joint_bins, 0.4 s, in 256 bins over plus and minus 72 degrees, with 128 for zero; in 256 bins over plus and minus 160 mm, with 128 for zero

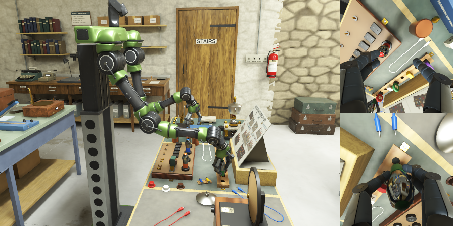R joints 6 27 62 32 -62 125, 678 -233 83, 0 0 -100, -76 -65 0, 22, tips 0 -18 143, 12 21 146, -12 20 146. L joints -9 1 117 -27 -89 -139, 495 205 197, -2 -2 -100, 78 62 -3, 71, tips 0 45 145, 12 -43 146, -12 -43 147. Torso joints 729. Base. Camera 576 -1546 801, -13 95 -29, 99 14 -1

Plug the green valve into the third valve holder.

116 109 169 117 112 151 14 128 128 128 128 128 128 128 128 128 144 128 113 128 143 133 144 128 128 128 128 128 128 128 128 128 128 128 128 128
